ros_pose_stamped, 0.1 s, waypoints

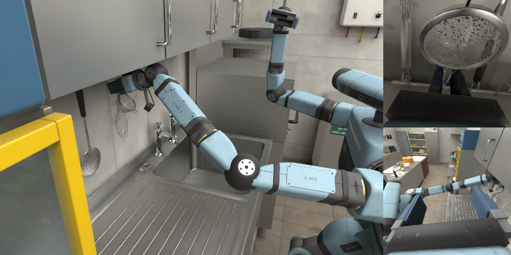R 439 -145 706, -6 100 -7, 97 7 22, 94. L 933 279 496, 95 1 -32, -1 100 0, 17. Camera 355 1044 747, 33 -86 -40, -93 -36 0
right_pose: {position: {x: 0.4394, y: -0.1446, z: 0.7061}, orientation: {x: -0.441, y: -0.583, z: -0.520, w: 0.442}}
right_gripper: {position: 0.0940}
left_pose: {position: {x: 0.9327, y: 0.2793, z: 0.4956}, orientation: {x: -0.005, y: 0.812, z: 0.004, w: 0.584}}
left_gripper: {position: 0.0172}

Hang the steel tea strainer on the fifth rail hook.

right_pose: {position: {x: 0.4397, y: -0.1443, z: 0.7060}, orientation: {x: -0.441, y: -0.583, z: -0.519, w: 0.442}}
left_pose: {position: {x: 0.9338, y: 0.2803, z: 0.4865}, orientation: {x: -0.005, y: 0.812, z: 0.004, w: 0.583}}
left_gripper: {position: 0.0000}
